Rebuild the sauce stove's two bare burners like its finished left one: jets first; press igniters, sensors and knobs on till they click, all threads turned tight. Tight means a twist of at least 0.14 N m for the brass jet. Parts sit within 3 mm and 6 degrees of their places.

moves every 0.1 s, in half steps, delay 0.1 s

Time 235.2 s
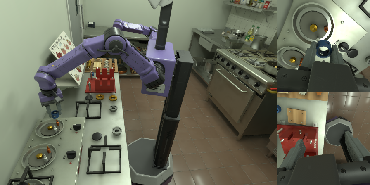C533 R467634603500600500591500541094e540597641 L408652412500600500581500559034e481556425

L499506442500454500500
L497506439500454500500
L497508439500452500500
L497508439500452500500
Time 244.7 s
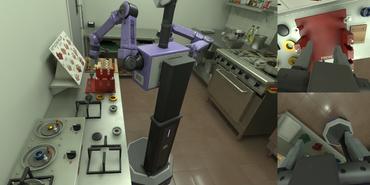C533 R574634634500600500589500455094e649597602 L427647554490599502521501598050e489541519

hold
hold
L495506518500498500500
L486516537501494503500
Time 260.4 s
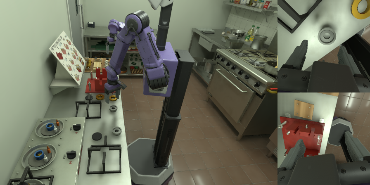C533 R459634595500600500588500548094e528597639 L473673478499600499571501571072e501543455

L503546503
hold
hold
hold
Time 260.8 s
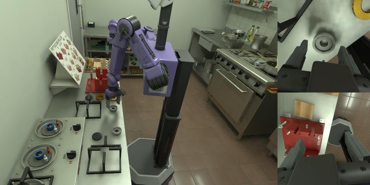C533 R459634595500600500588500548094e528597639 L473684480500600499574500567072e493549462

hold
hold
L499514497
L499526497
L501534498
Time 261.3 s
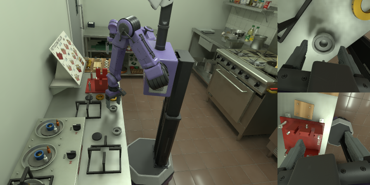C533 R459634595500600500588500548094e528597639 L473685480500600500574501567072e492550463

L500532500
L500522500
L500512500
hold
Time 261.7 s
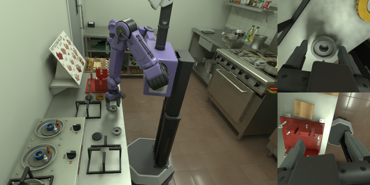C533 R459634595500600500588500548094e528597639 L473689480500600500574500567072e490553466

hold
hold
L500500500501500498460
L500500500501500498460
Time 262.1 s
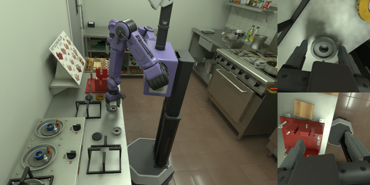C533 R459634595500600500588500548094e528597639 L473690480500600500574500567063e489553466

L500500500500500500460
L501500498500500500490
L501500498500500500490
L502500501500500500490
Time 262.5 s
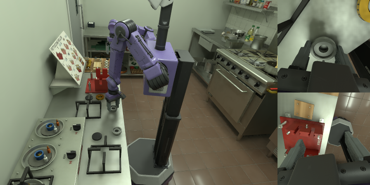C533 R459634595500600500588500548094e528597639 L473690480500600500574500567057e489553466

hold
L500500500
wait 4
L497480497
L490460492500498500500
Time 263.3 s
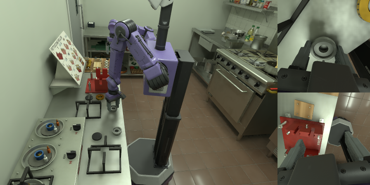C533 R459634595500600500588500548094e528597639 L473690480500600500574500567057e490553466

L473440475500492500500
L453432454500484500500
L432432436500474500500
L418438424500466500500
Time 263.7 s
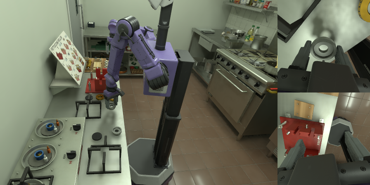C533 R459634595500600500588500548094e528597639 L470682476500600500572500569057e493548458

L410446417500462500500
L405450413500462500500
L404452410500464500500
L404454410500466500500
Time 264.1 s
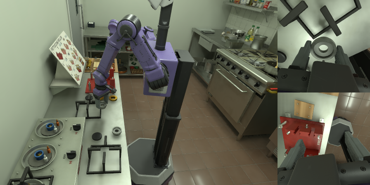C533 R459634595500600500588500548094e528597639 L455672464500600501557499582057e495545443

L404456410498466499500
L404456410497466501500
L402456409497466501500
L401454411499468502500
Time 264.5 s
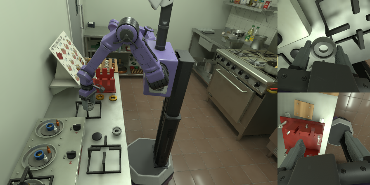C533 R459634595500600500588500548094e528597639 L439665449501600500539499592057e493547435

L403454412500468500500
L404454410500466500500
L404458410499464502500
L404464410499464502500
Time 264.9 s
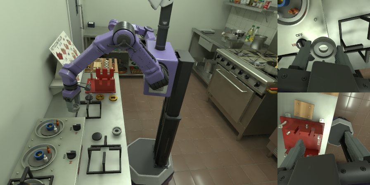C533 R459634595500600500588500548094e528597639 L423657434501600501521499598057e489551429

L404478414499460502500
L411496419500458500500
L422530430499464502500
L437558442499474502500
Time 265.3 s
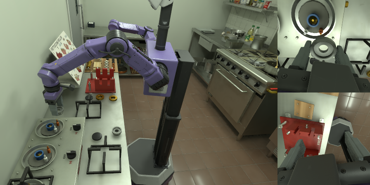C533 R459634595500600500588500548094e528597639 L407652420501600501499499600057e481560427

L461568462497484501500
L480562480499490502500
L493538495499494502500
L497518501
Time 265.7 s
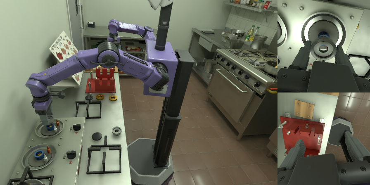C533 R459634595500600500588500548094e528597639 L399662412501600500486500599057e474572425

hold
hold
hold
hold
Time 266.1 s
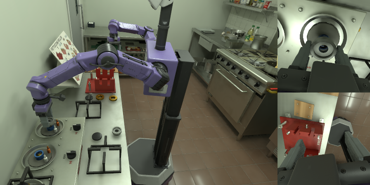C533 R459634595500600500588500548094e528597639 L398664412500600500485500599057e473573425

L503504499
L504510500
L504516500
L503518499
L501518498
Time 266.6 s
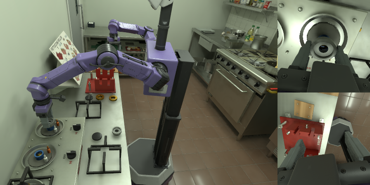C533 R459634595500600500588500548094e528597639 L399666412500600500485500599057e473574425

L500516500
L500512500
hold
hold
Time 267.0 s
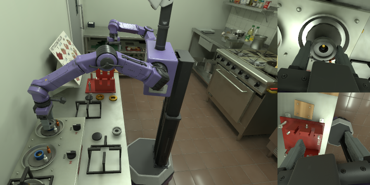C533 R459634595500600500588500548094e528597639 L399668412500600500485500599057e472575425

hold
hold
L500502500500500500515
hold
hold
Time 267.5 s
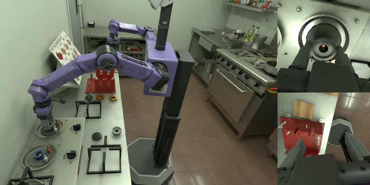C533 R459634595500600500588500548094e528597639 L399668412500600500485500599059e472575425

hold
hold
hold
L502478501
L505456504
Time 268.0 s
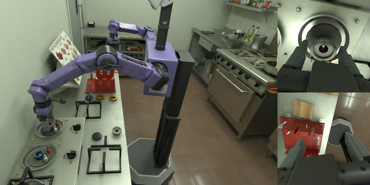C533 R459634595500600500588500548094e528597639 L399669412500600500485500599072e472575425

L523432519
L545426540e545422511
L574444564500498500500e557410519
L593470582
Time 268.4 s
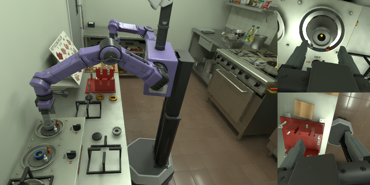C533 R459634595500600500588500548094e528597639 L403659415499600500485500599072e476567426

L604500593
L606516594501498498500
L603526590
L597526584501498498500
